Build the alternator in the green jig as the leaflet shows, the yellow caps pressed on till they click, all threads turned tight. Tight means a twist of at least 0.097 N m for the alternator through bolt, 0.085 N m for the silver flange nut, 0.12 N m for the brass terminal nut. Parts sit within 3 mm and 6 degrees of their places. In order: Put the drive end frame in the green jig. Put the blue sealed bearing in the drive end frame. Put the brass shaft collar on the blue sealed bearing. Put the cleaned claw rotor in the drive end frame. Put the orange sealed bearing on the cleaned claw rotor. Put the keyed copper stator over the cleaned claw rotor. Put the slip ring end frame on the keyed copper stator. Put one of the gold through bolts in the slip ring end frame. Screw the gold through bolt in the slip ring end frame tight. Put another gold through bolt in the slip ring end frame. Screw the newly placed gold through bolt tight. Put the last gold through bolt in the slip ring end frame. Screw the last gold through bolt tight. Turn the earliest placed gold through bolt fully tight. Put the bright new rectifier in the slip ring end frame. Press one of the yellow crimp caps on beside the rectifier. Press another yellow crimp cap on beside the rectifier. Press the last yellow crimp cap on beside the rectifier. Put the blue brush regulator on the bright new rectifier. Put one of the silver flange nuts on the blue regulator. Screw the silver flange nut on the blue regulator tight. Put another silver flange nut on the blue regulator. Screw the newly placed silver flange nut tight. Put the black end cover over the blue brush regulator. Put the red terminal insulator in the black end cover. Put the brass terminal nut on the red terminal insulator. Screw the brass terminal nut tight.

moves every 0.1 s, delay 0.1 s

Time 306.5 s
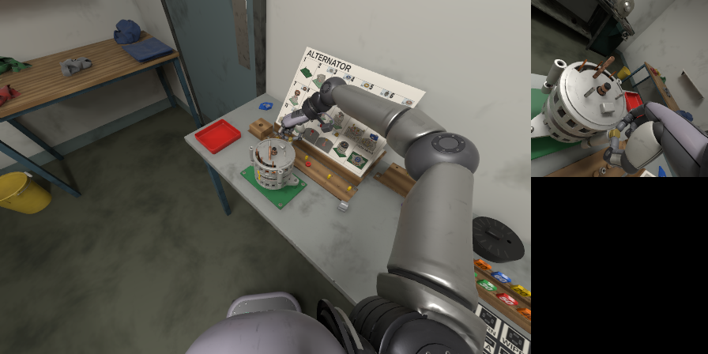C555 R524617371500600500401500515005t514525590i515549592m505537562r492534555e575563302 E494554

Rt501506497i502492496m500500498r500500498
Rt502510495i503487493m500500497
Rt501511495r500500497
R500499499500507500500t501512495i502487493m500500497
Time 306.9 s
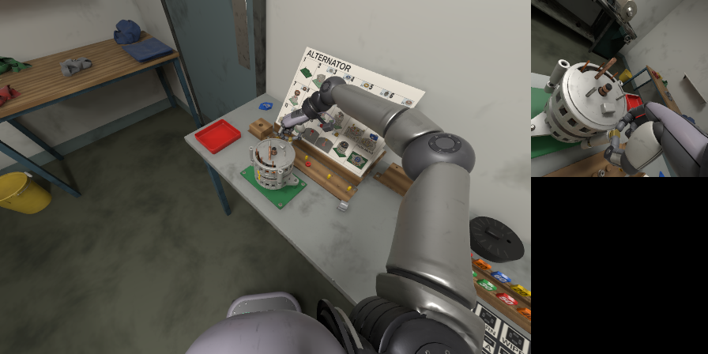C555 R524617371500600500401500513003t515526590i516548592m505537561r492534554e575563302 E494554

R500500499500527499500r500500498e517489488
R501500499500547499500i503487492m500500497r500500498
R501500499501559500500t501513494r500500498
R500500498501561501500
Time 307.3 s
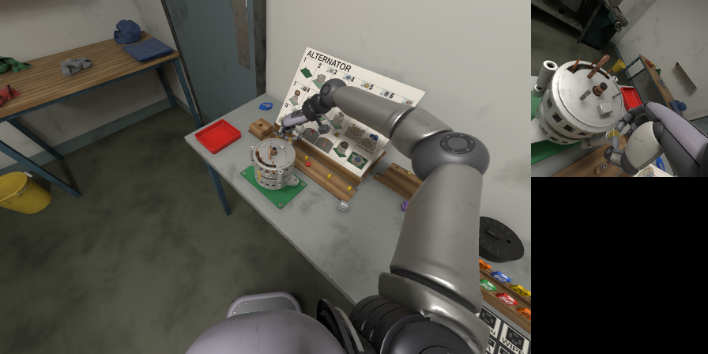C555 R525617371502600500406502535003t514526590i516547592m505537558r492534552e579560300 E494554

R498501498501559501500m500500498r500500498
R497501497500556501500
R499501497501549501500t502510495i502490494e426433491
R499501498500520500500t502503499i501496499m500500501r500500501
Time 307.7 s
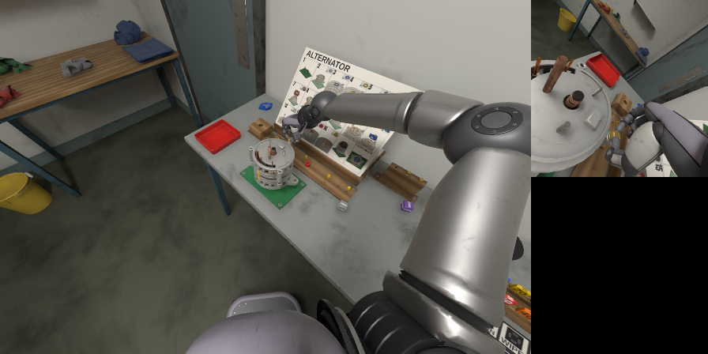C555 R524617371501600499447501585003t513526590i515547592m505537555r492534550e573542295 E494554

R499500498500487500500t502499500i500501500
R499500499500460500500t502497501i500502500
R503498501500447500500t500496500i499504499
R505498502501442500500t499495500i499505500
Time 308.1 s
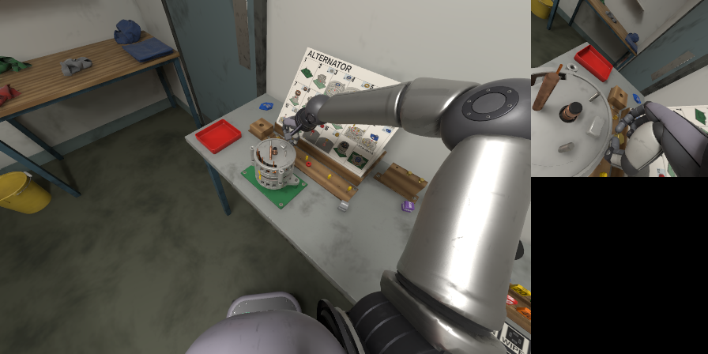C555 R524617370501600499451501587004t514525590i516548592m505537556r492534550e573540295 E494554

R502497501500437500500t499497500i499505500m500500501
R499498499500435501500t501501500i500504500m500500503r500500503
R498498498500450502500t501503500m500500505r500500504
R498499498
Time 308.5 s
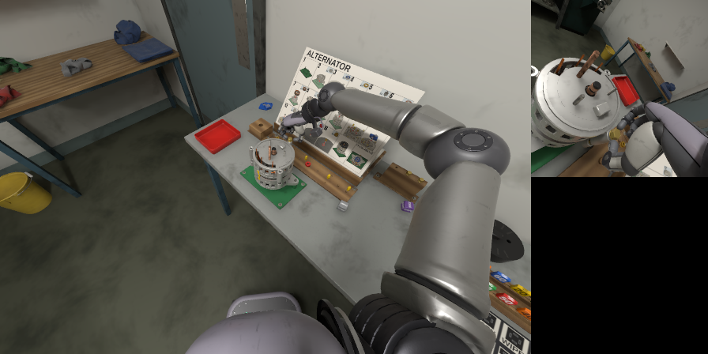C555 R525617371502600499408502538011t513521590i515554592m505537557r492534551e578559300 E494554

Rm500500503r500500502
R499499498501497500500m500500502r500500501
Rr500500501
hold
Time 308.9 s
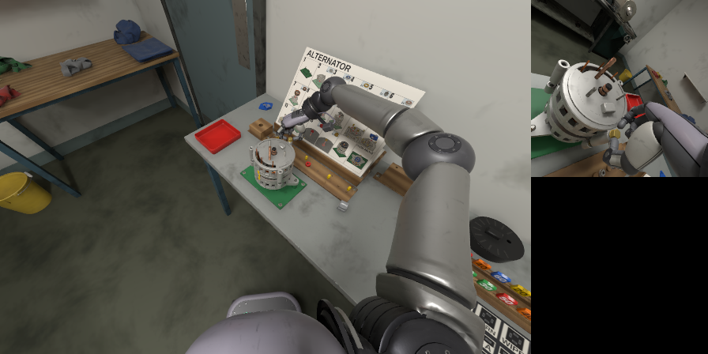C555 R524617371500600500401500514009t514524590i515555592m505537562r492534555e575563302 E494554

hold
hold
R499498499500497500500
R499498498500495500500t500504500i500496500
R499498498500495500500i500495500
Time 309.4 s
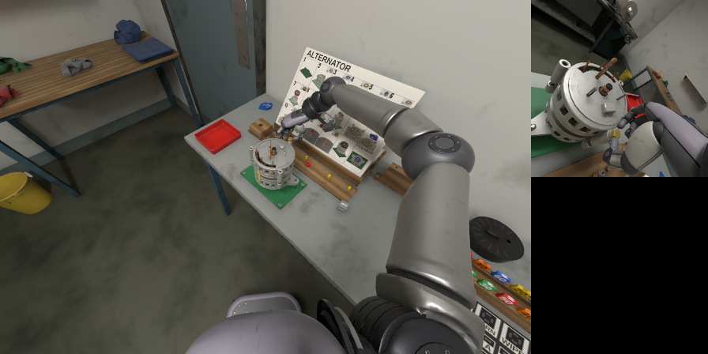C555 R524617371500600500401500512009t514524590i515555592m505537562r492534555e575563302 E494554

Ri500495500
Rt500498500i500495500
Ri501495500
Ri500499499
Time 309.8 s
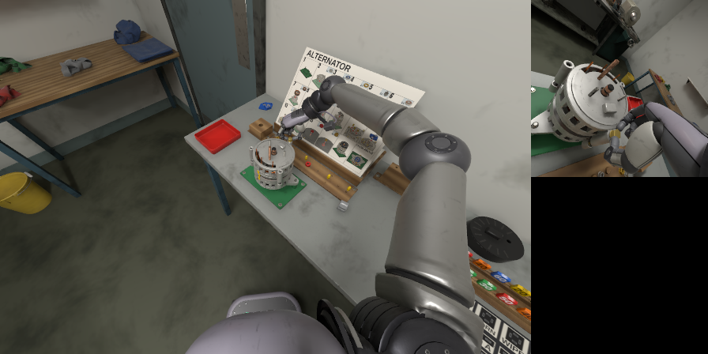C555 R524616370500600500400500509005t514526591i515550592m505537562r492534555e574563303 E494554

Rt501505498i501496497m500500499r500500499
Rt502510495i502492494m500500497r500500497
R500499499500504500500t502513494i503489493
R500499500500523500500m500500497
R500499500501545500500t501512495i503488493m500500497r500500498e526479480
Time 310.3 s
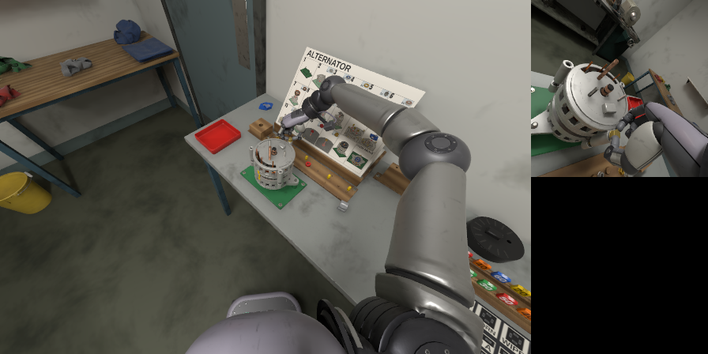C555 R524617370500600500400500509003t515527590i515548591m505537560r492534553e574563303 E494554

R500499499501559500500r500500498
R499499499501562501500m500500497r500500498
R498500498501560501500r500500498
R498500498500558501500
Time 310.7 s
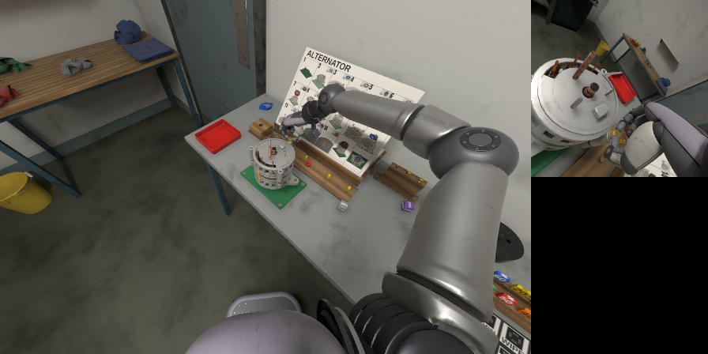C555 R525616371501600500420501559003t515527590i515548591m505537557r492534551e580554297 E494554

R498500498500556501500t501511495i502489494m500500498r500500498e431430491
R499500498500532501500t501505498i501495498m500500499r500500499
R498500498500498500500t501499500i499500500m500500501r500500501
R498499499500467500500t502498500i497502500
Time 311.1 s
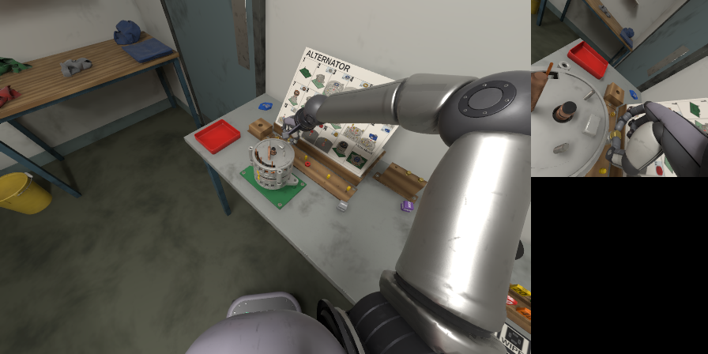C555 R524617371500600499466501594002t512527590i518548592m505537555r492534549e565534294 E494554

R501499500500450500500t502496500i499504499
R504499502501444500500t501496500
R503498501501439500500i499503500
R500498500500434500500t500500501m500500504r500500504
